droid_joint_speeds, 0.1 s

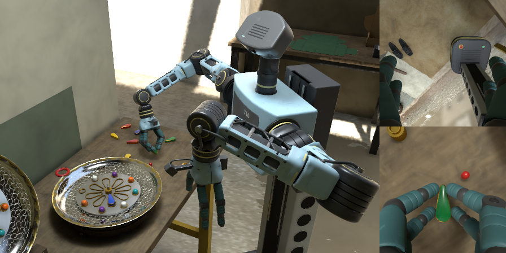R joints 31 90 -52 106 112 -71 -7, 352 -356 54, -12 43 -89, 97 25 0, 7, tips 19 -12 130, 19 12 129, -19 19 131, -19 -17 131. L joints 161 74 -131 118 118 -107 131, 353 323 334, 0 0 -100, 0 -100 0, 112, tips 19 66 131, 19 -66 131, -19 -66 131, -19 66 131. Torso joints 683. Base. Camera 567 944 919, -24 -83 -50, -96 27 1

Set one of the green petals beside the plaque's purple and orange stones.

[0.34, -0.38, 0.31, 0.30, -0.34, -0.07, 1.64, 1.00, 0.000, 0.035, -0.018, 0.000, -0.048, -0.028, 0.000, -0.047, -0.029, 0.000, 0.046, -0.028, -0.01, -0.01, 0.00, -0.01, 0.00, 0.01, 0.00, 0.00, 0.000, 0.000, 0.000, 0.000, 0.000, 0.000, 0.000, 0.000, 0.000, 0.000, 0.000, 0.000, 0.000, 0.000, 0.000, 0.00]
